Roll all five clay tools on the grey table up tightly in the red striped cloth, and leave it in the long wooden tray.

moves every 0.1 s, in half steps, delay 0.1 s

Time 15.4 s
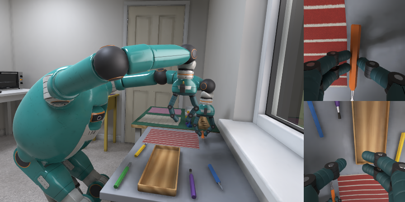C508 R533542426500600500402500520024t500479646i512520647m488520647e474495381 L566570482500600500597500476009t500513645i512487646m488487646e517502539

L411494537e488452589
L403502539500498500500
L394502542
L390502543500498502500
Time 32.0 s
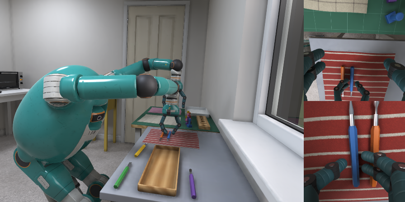C508 R529576498500600500402500520023t500479645i512519646m488519646e496512431 L538547536500600500598500480100t500559646i512443647m488442647e493487596

R448474419500504500500
R438490403t500501500
R433500396500504502500
R432500394500504502500
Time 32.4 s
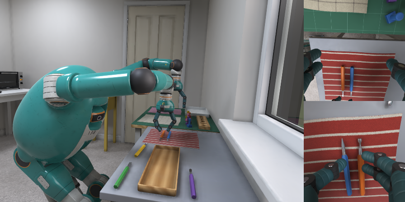C508 R519569482500600501402500521023t500479645i512519646m488519646e493508411 L538547536500600500598500480104t500561646i512440646m488440646e493487596

R432500394498504502500
R433500396498504502500e441488400
R435500401500504502500e432486404
R439502409500504502500
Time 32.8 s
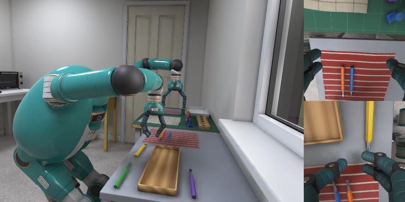C508 R503569457501600500403501525022t500480645i512519646m488519646e478505382 L538547536500600500598500480105t500561645i512440646m488439646e493487596

R454512432
R472518457500502502500
R487514480
R497506493
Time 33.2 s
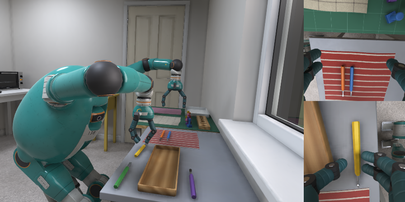C508 R495571444500600500404500527022t500480645i512519646m488519646e470506373 L538547536500600500598500480105t500561645i512440646m488439646e493487596

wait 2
R500500500
hold
L498498500
L496498501
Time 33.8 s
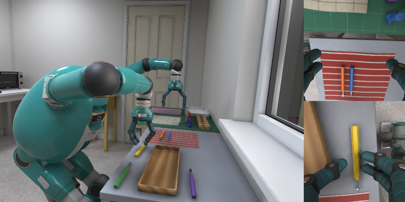C508 R494572443500600500404500527022t500480645i512519646m488519646e470506373 L538547536500600500598500480105t500561645i512440646m488439646e493487596

hold
hold
R500504500t500499500i500501500m500501500
R498520500
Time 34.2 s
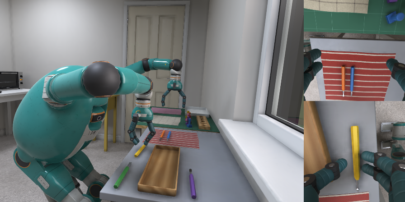C508 R494572443500600500404500527022t500480645i512519646m488519646e470506373 L538547536500600500598500480105t500561645i512440646m488439646e492487596

R496536501
R496542501
R498538500
R500522500
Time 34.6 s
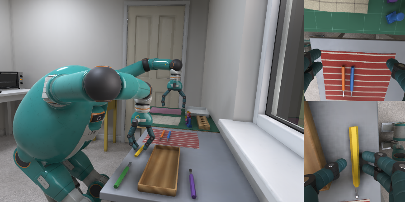C508 R494578443499600500404499527024t500479645i512520646m488520646e471510373 L538547536500600500598500480105t500561645i512440646m488439646e492487596

R500508500
Rt500499501 L500500500
Rm500500501
Rt500503501i500497501m500497501
R500502500500498500500t500504500i500496500m500496500
R500502500t500505500i500495500m500495500
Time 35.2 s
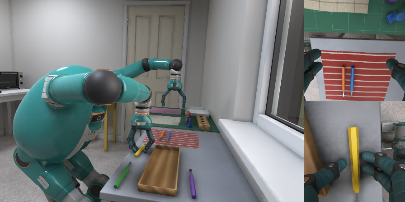C508 R494580443500600500404500527024t500479645i512520647m488520646e471511373 L538547536500600500598500480105t500561645i512440646m488439646e493487596

R500500500t500505500i500495500m500495500
Rt500505500i500495500m500495500
Rt500505500i500495500m500495500
Rt500501500i500498500m500495500
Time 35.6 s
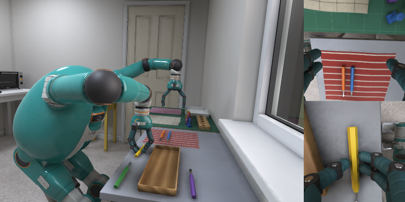C508 R494580443500600500403500526012t500485646i512514647m488514647e471511373 L538547536500600500598500480105t500561645i512440646m488439646e493487596

Rt500503499i500498499m500498499
Rt500506497i500496498m500497498
Rt500509496i500494497m500496497
R500498498m500495498
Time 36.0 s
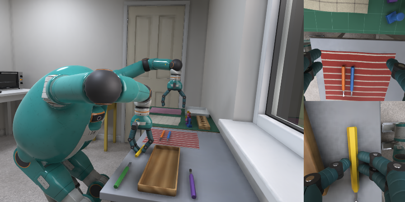C508 R494580443500600500403500526010t500486645i512513647m488513646e471511373 L538547536500600500598500480105t500561645i512440646m488439646e492487596

R500494500i500494498m500494498
R500486500
R500470500
R502454502
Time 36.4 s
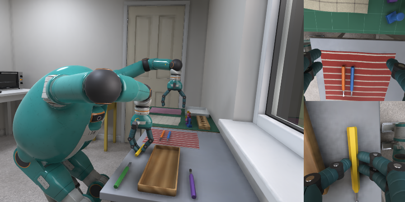C508 R494579443500600500403500526010t500486645i512513646m488513646e471510373 L538547536500600500598500480105t500561645i512440646m488439646e492487596

R514446516e508468513
R529448533
R551468561500498500500
R570492584500496500500
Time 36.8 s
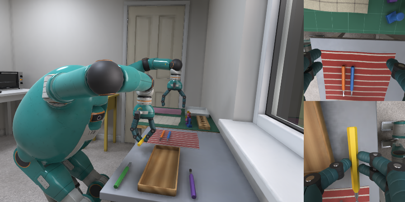C508 R498567448500600500403500526010t500486645i512513646m488513646e476505379 L538547536500600500598500480105t500561645i512440646m488439646e493487596

R580504594
R580506594500498500500
R578506593500496498500e553504603
R578506593500496498500
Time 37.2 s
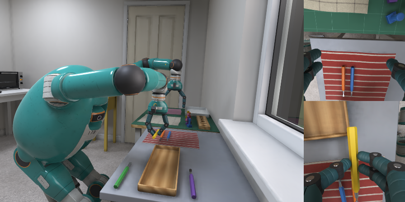C508 R515568468499600500403499523009t500486645i512513646m488513646e490507401 L538547536500600500598500480105t500561645i512440646m488439646e493487596

R580506596500496498500
R580508594500496498500
R573514586
R562522572500498498500
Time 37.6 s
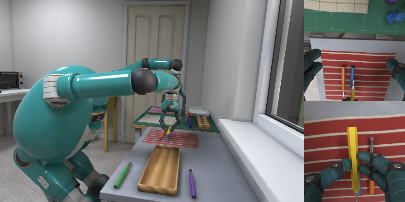C508 R531570489499600500402499521009t500486645i512513646m488513646e496510426 L538547536500600500598500480105t500561645i512440646m488439646e493487596

R538536542
R516546515
R506544501
R502532498
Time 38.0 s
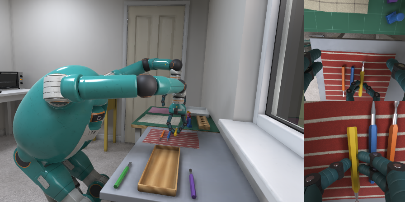C508 R538577497499600499402499520009t500486645i512513646m488513646e496514435 L538547536500600500598500480105t500561645i512440646m488439646e493487596

R500516500
R500504500
hold
hold
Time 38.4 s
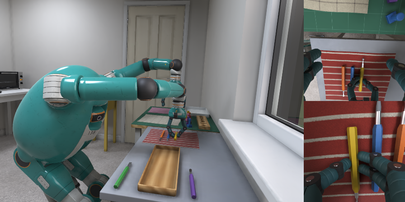C508 R538581497500600500402500520009t500486645i512513646m488513646e496516435 L538547536500600500598500480105t500561645i512440646m488439646e492487596

Rt500506498i500495499m500496499
R500498500t500501499i500500499m500500499
Rt500495500i500505500m500505500
R500496500t500493500i500506500m500506500
R500474500i500506500
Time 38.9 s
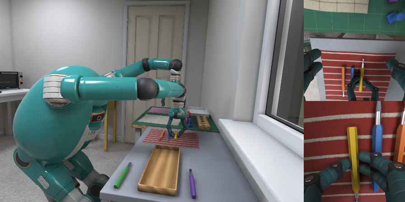C508 R538580497500600500402500520015t500484645i512515646m488516646e496516435 L538547536500600500598500480105t500561645i512440646m488439646e492487596

R499454494i500503500
R498450461
R498460425500498500500
R499476392
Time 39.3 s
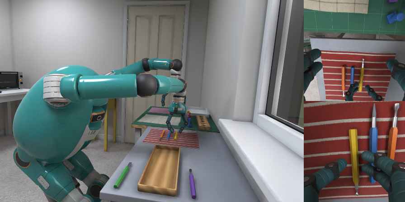C508 R538572491500600499402500520023t500479645i512519646m488519646e496510426 L538547536500600500598500480105t500561645i512440646m488439646e492487596

R495492376
R494500370502498502500
R496500370
R496500370500498500500
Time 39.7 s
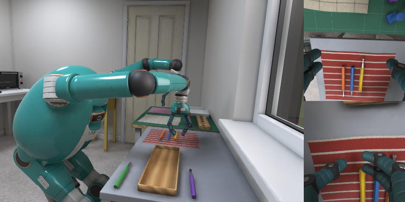C508 R537570468500600500402500519023t500479645i512519646m488519646e492510408 L538547536500600500598500480105t500561645i512440646m488439646e492487596

R496500370498498500500e455494410
R496500370e450492417
R496498370500498502500e449496425 L498502498
R496498370e446496431 L495514479
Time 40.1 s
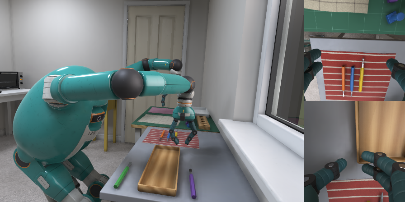C508 R537570440500600500402500517023t500479645i512519646m488519646e483509387 L538547536500600500598500480105t500561645i512440646m488439646e492487596

R494500370500498500500 L490528458
R496498370500498500500 L489538442
R496498370 L486544433
R496500372500498500500 L485548431
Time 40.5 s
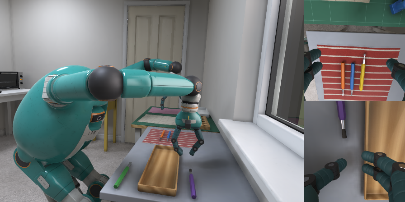C508 R536569411500600501401500516023t500479645i512519646m488519646e471509373 L536552528500600500598500480105t500561645i512440646m488439646e496487592

R496500372 L483546430e535500445
R497500376500498500500 L484548433e533502446
R498500384 L487550439e530506448
R498512411 L491550456
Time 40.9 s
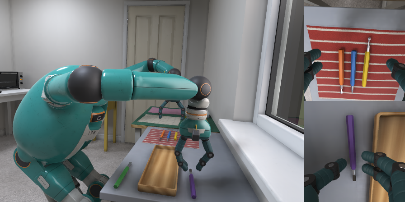C508 R535569380500600501401500514023t500479645i512519646m488519646e461510365 L532564511500600500598500480105t500561645i512440646m488439646e506488578

R499520443498498500500 L494544475
R498516473 L497528491
R499504492 L500510498
hold
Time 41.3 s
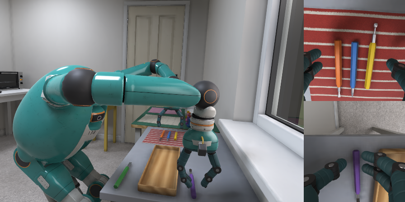C508 R535572369500600500401500513023t500479645i512519646m488519646e460511364 L531571506500600500598500480105t500561645i512440646m488439646e508490574

hold
R501518508t500499500i500501500m500501500 L500514500
R501536516 L500528500
R502544512 L500536500
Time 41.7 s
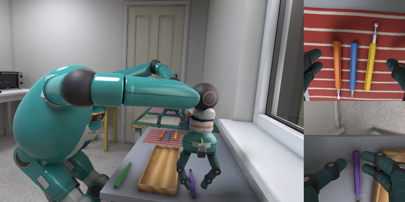C508 R535576371500600500401500513024t500478645i512520646m488520646e461512364 L531574506500600500598500480105t500561645i512440646m488439646e509492574

R501538504 L500532500
R500524502 L500530500
L500526500
R500502500 L500516502
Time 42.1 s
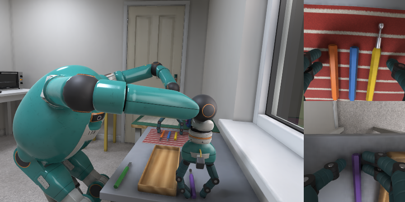C508 R535581371500600500401500513025t500478645i512520646m488520646e461515364 L531580506500600500598500480105t500561645i512440646m488439646e510494573

hold
hold
R500500500t500503500i500496500m500496500 L500500500t500494500i500505500m500505500
Rt500504500 L500492500t500486500i500513500m500513500
Rt500504500i500496500m500496500 L500492500i500513500m500513500
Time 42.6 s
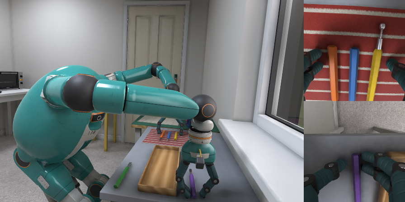C508 R535581371500600500401500513020t500480645i512518646m488518646e461515364 L531580506500600500598500480094t500556645i512445646m488445646e510494573

Rt500504500i500496500m500496500 Li500513500m500513500
Rt500504500i500496500m500496500 Li500513500m500513500
R500498500t500504500i500496500m500495500 Lt500497500i500513500m500513500
Rt500504500i500495500m500495500 Lt500495500i500512500m500512500
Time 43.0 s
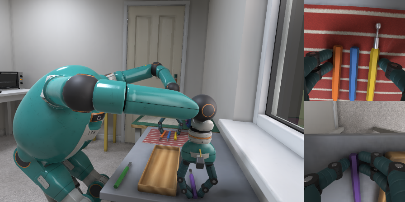C508 R535581371500600500401500513013t500484645i512514646m488514646e461515364 L531580506500600500598500480072t500548645i512459646m488459646e510494574

R500500500t500499500i500495500m500501500 Lt500492500i500511500m500512500
Rt500503499i500498499m500498499 Lt500491500i500505500m500505500
R500500500t500506497i500497498m500496498 Lt500488500i500505500m500505500
R500496500i500498499 Lt500488500
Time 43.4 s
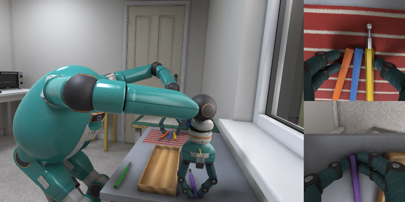C508 R535581371500600500401500513011t500485645i512512647m488513646e461514364 L531580506500600500598500480050t500537645i512470646m488470646e510494574

R500488500t500506498i500497499 Lt500498500m500503500
R500470500 Lt500497499i500506499m500506499
R501456504 Lt500497499
R500450524
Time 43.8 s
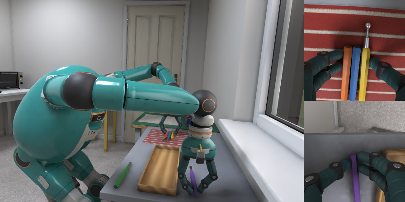C508 R535575372500600500401500513010t500486645i512513647m488513646e461512364 L531580506500600500598500480039t500531645i512475646m488475646e510494574

R498454548 Lt500497500i500504500m500505500
R497472581500502500500e511480510 Lt500497500i500504500e500500498
R497490607 Li500504500
R497500619500502502500 Li500495501m500495501
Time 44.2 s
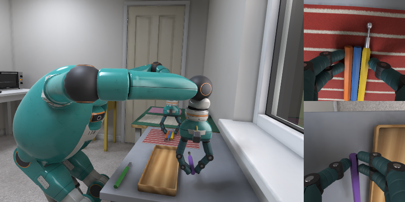C508 R535568388500600500401500514010t500486645i512513647m488513646e463509366 L531580506500600500598500480037t500531645i512477646m488477646e510494573

R497502619500504502500 Lt500496500i500494500m500494500
R497502619 Li500494500m500494500
R497500619500502500500 Lt500497500i500497500m500498500
R497500619500502500500 Li500501500
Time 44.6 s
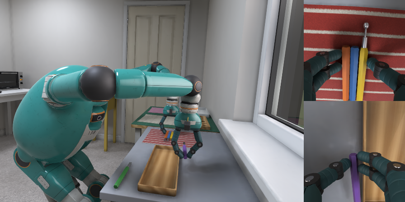C508 R534569411500600500401500516010t500486645i512513647m488513646e469509371 L531580506500600500598500480040t500528645i512471647m488471647e510494573

R497500619e547496550 Lm500501500
R497500619502502500500e548492556
R497502619502504500500
R498502617500504500500 Lm500501500
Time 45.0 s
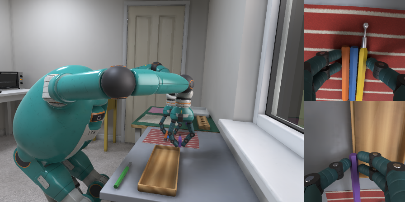C508 R533569440499600500402500518010t500486645i512513647m488513646e482508386 L531580506500600500598500480039t500528645i512472647m488471647e510494573

R501500611i500495498 Lt500500501i500502500
R504502592 Lm500502500
R506506568
R505504535 Lt500499500m500501500
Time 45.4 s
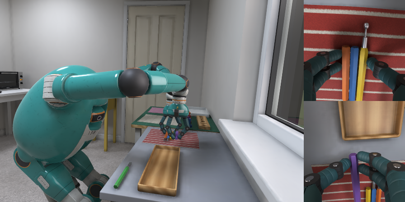C508 R533569459499600500402499519010t500486645i512512646m488513646e488509397 L531580506500600500598500480039t500529646i512472647m488472647e510494573

Lt500499499
hold
hold
R500500500
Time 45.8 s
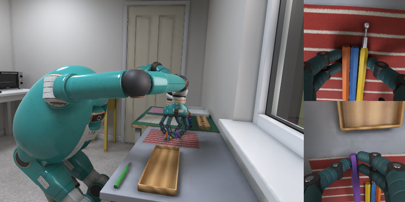C508 R533570461500600500402500519010t500486645i512512646m488513646e490509401 L531580506500600500598500480039t500529646i512472647m488472647e510494573

R500500502
R490500515
R479502531501500504500
R472504546501500506500
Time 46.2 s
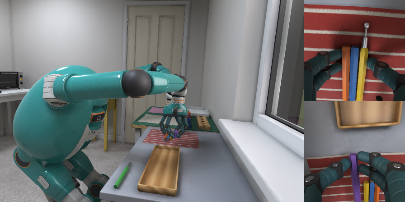C508 R532570464499600500402499519010t500486645i512512646m488513646e490509401 L531580506500600500598500480039t500529646i512472647m488472647e510494574

R473506555501500508500
R483506558
R495506558
R503508555
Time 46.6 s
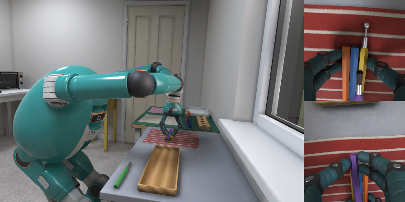C508 R527571475495600501402495519010t500486645i512512646m488513646e493510409 L531580506500600500598500480039t500529646i512472647m488472647e510494573

R508512550
R507520531
R504524513
R500522502 L500500500m500501499
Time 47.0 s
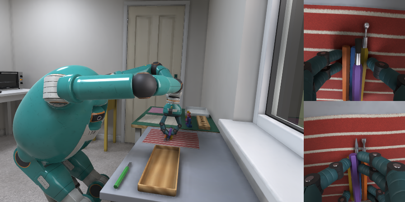C508 R528574484495600500402495519010t500486645i512512646m488513646e495512418 L531580506500600500598500480039t500529646i512472647m488472647e510494573

R500516500 Lt500499499
R500510500
Lm500501500
hold
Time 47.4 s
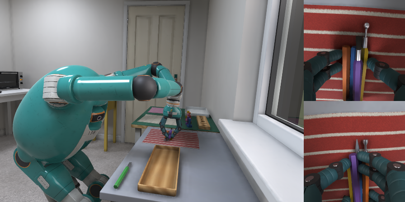C508 R528577484495600501402495519010t500486645i512512646m488513646e495514418 L531580506500600500598500480039t500529645i512473647m488473646e510494574

Lt500499500
Rt500504498i500497498m500497499
Rt500502500i500499500m500499500
Rt500499500i500501500m500501500
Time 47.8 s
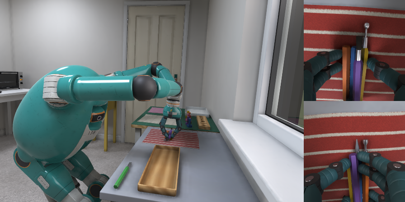C508 R528577484495600501402495519010t500485645i512512646m488513646e495514418 L531580506500600500598500480039t500529645i512473647m488473646e510494574

Rt500498500i500502500m500502500
Rt500497500i500503500m500503500
Rt500497500i500504500m500504500 Lt500499501m500500501
Ri500504500
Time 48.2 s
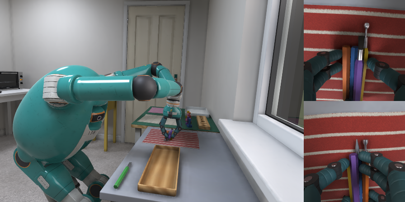C508 R528577484495600501402495519015t500483645i512515646m488515647e495514418 L531580506500600500598500480039t500529645i512473647m488473646e510494574

hold
Rt500499500
Rm500501500
Lm500500499
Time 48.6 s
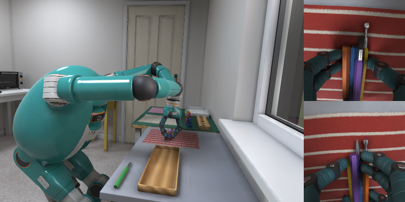C508 R528577484495600501402495519020t500481646i512518646m488518647e495514418 L531580506500600500598500480039t500529646i512473647m488472647e510494574

Lt500499499
R500498500
R500490500
R500478500
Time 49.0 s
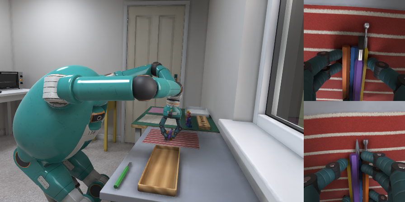C508 R528576484495600501402495519021t500481646i512518646m488518647e495514418 L531580506500600500598500480039t500529645i512473647m488472646e510494574

R495470491
R489468478
R476476446e485478443
R461490413
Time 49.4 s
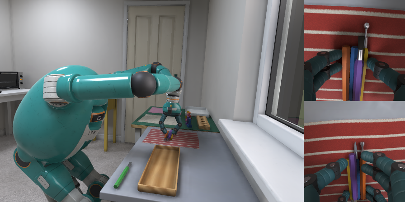C508 R527571481495600501402495519021t500481646i512518646m488518647e494511416 L531580506500600500598500480039t500529645i512473647m488472646e510494574

R452498393500500498500
R447500386
R445500384
R445500384500498500500
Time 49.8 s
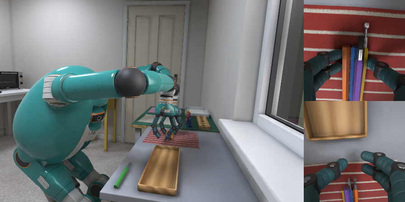C508 R516570458497600501402497519021t500481646i512518646m488518647e486508393 L531580506500600500598500480039t500529645i512473647m488472646e510494574

R445500384e418488404
R445500384498500500500
R445498386
R445498386
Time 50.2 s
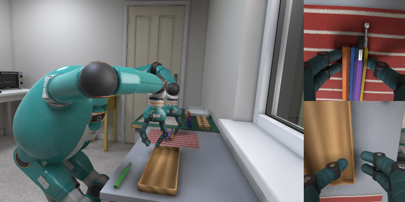C508 R503570429498600501402498518021t500481646i512518646m488518647e463506367 L531580506500600500598500480039t500529645i512473647m488472646e510494574

R447500384500500500500
R447500384
R445498386500498498500 Li500501499
R445498386
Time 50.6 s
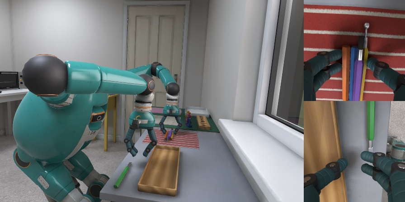C508 R493569407499600501402499518021t500481646i512518646m488518647e443505357 L531580506500600500598500480039t500529645i512473647m488472646e510494574

R449500389498500500500
R452500395498500500500 Li500501500
R460508417
R474520443
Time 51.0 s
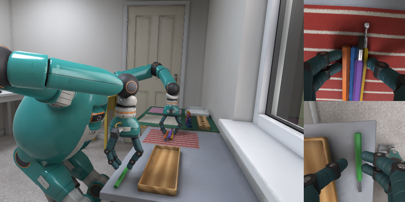C508 R483569384500600500402500518021t500481646i512518646m488518647e418501352 L531580506500600500598500480039t500529645i512473646m488472646e510494574

R486518472
hold
R500500500
hold
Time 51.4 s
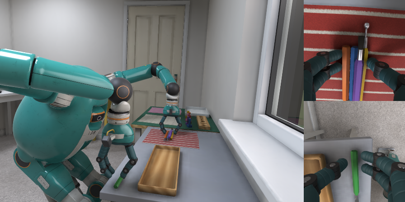C508 R480572378500600500402500517021t500481646i512518646m488518647e411500353 L531580506500600500598500480039t500529645i512473646m488472646e510494574

hold
hold
R503520507t500498500i500502500m500502500 Lt500499500
R504538513 Li500501500
R502544510 Li500501501
